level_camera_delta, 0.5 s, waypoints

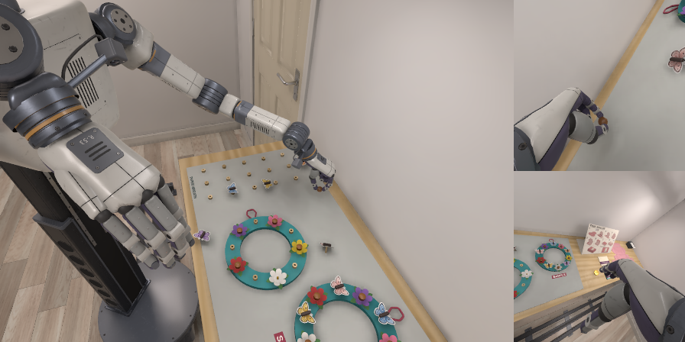R -137 294 222, 0 100 0, 87 0 -50, 96, tips 15 -12 123, 21 106 124, 4 106 125, -13 107 122, -28 104 102. L 225 734 707, 0 100 0, -97 0 23, 4, tips 15 -33 124, 15 -61 125, 6 -44 68, -10 -40 60, -21 -39 54. Base. Camera 800, 0 68 73, 100 0 0

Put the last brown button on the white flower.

R500500500 L442485390500499500496t501488496i502512496m500500495r500499497l500499498 B500500500
